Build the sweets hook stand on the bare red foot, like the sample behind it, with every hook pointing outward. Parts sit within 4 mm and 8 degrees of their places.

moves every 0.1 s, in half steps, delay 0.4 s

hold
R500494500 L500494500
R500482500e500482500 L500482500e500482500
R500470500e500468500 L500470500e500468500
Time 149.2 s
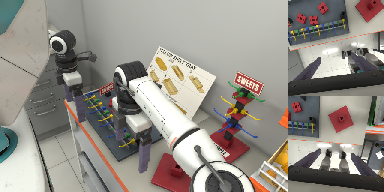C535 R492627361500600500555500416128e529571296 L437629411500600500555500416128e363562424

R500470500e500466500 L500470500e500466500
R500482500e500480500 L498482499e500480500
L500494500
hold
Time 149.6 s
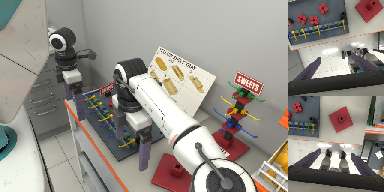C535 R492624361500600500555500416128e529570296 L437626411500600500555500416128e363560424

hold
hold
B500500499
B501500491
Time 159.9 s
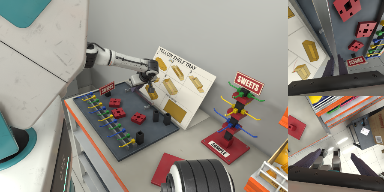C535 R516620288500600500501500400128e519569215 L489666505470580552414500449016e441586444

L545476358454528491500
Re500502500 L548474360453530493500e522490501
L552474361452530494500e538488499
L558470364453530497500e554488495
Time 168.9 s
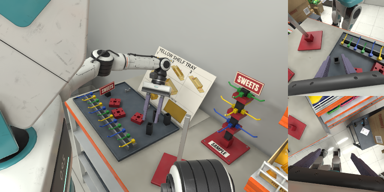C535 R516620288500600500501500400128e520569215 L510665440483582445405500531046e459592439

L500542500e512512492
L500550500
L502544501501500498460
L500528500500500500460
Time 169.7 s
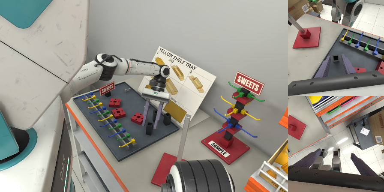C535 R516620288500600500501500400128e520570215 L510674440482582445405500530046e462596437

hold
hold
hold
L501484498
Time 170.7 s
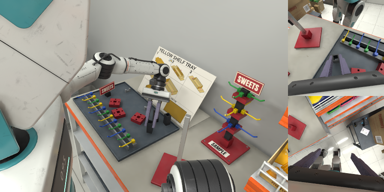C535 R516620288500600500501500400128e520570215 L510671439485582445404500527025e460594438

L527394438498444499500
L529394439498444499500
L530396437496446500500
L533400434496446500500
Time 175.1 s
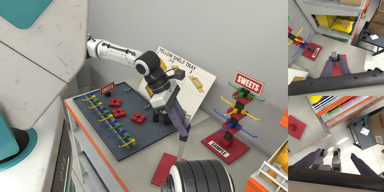C535 R516620288500600500501500400128e520569215 L538628385553582478462500408025e442579444

L499582502
L498558499
L498534499500500500521
L500516500
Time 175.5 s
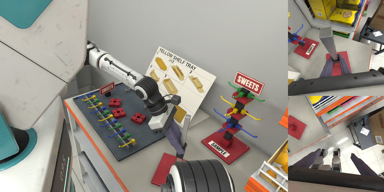C535 R516620288500600500501500400128e520570215 L538651385553582478462500408025e443584444

hold
hold
hold
hold
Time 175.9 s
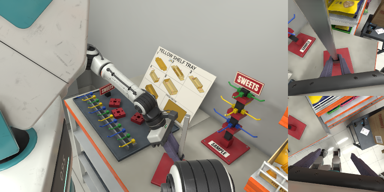C535 R516620288500600500501500400128e520570215 L538664385553582477462499408025e445588443

hold
hold
hold
L497498501
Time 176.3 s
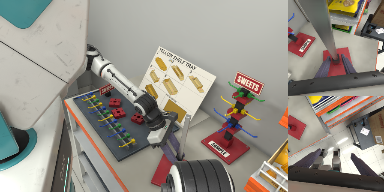C535 R516620288500600500501500400128e520570215 L538665385553582477462499408046e445588443

L489484506
L475468517500500500532
L457468549500502500500
L444478583500504500500
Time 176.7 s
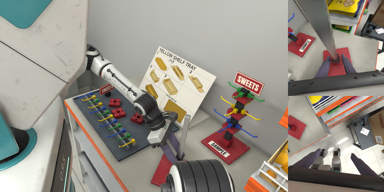C535 R516620288500600500501500400128e520570215 L538665385553582477462499408046e445588443

L440494607500506500500
L441508618500506500500
L443518621502506501500
L443522621502506501500e432500486
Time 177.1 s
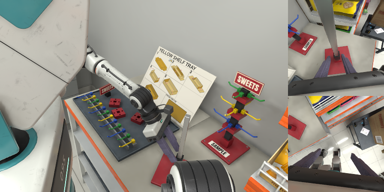C535 R516620288500600500501500400128e520570215 L533660390553582477461500408046e436587445

Re501504503 L443522621500508500500e445506487
Re499492502 L443520621500508500500
L444520622502506501500
L444524622502506501500
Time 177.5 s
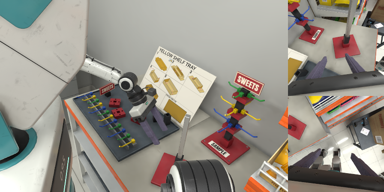C535 R516620288500600500501500400128e519570215 L520661415552582475458500409078e413585443

L448524615502506501500e504510500
L453526602502506501500e516512503
L467530571
L483532538502502501500
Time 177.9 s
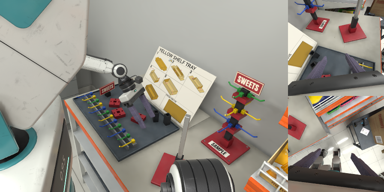C535 R516620288500600500501500400128e519569215 L507665441551582473453499412078e404585441

L494524515
L500510504
hold
L501502498
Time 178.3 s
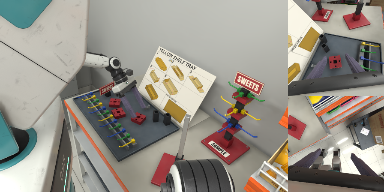C535 R516620288500600500501500400128e519569215 L497671463550582471450499413078e407587442

hold
hold
hold
L500516500
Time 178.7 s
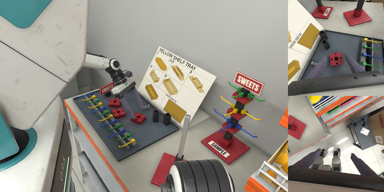C535 R516620288500600500501500400128e519569215 L496674464549582471449500414078e409587442

L502532501
L502538501
L502536501501500498460
L500522500501500498460
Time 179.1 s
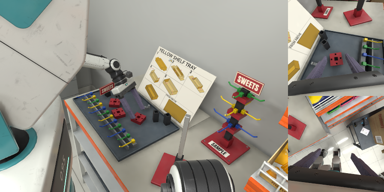C535 R516620288500600500501500400128e519569215 L496674464549582471450500414078e409587442

L500510500500500500460
hold
hold
L500500500500500500460
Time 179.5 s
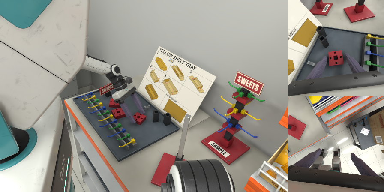C535 R516620288500600500501500400128e519569215 L497681464550582471449500414078e413587443

L500500500500500500490
L500500500500500500490
L500500500500500500490
hold
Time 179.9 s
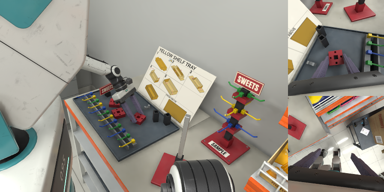C535 R516620288500600500501500400128e519569215 L497683464550582471450500414058e414587443

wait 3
L501480498
L502458495
L510430482
L517408466
L526398450500498500500
L533396436498496499500
L537398427498496499500
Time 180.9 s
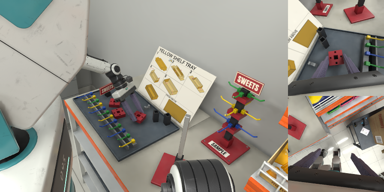C535 R516620288500600500501500400128e519569215 L497680464550582471450500414058e411587443

L538402423498496499500e491502496
L540406419e505504502
L542408418498496499500e519502506
L543412416
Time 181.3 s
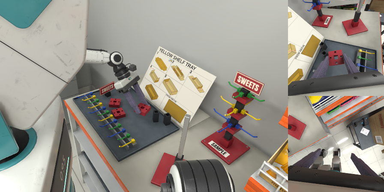C535 R516620288500600500501500400128e519569215 L502657454550582473451501413058e402586440

L544414414498496499500
L544418410497496501500
L547422407498496499500
L549428404498496499500
